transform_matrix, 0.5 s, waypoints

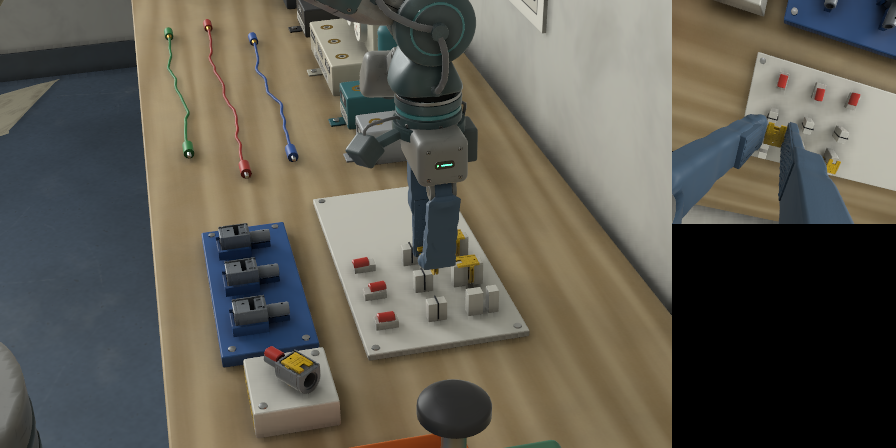R 596 97 87, 1 0 -100, -17 99 0, 20. Base. Camera 525 -846 681, -2 86 -51, 100 0 -5
matrix: -0.985 -0.172 0.008 0.596 -0.172 0.985 0.002 0.097 -0.008 0.000 -1.000 0.087; gripper: 0.020
base: 0.000 0.000 0.000

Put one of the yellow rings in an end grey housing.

matrix: -0.984 -0.176 -0.002 0.448 -0.176 0.984 0.011 0.087 0.000 0.012 -1.000 0.087; gripper: 0.000
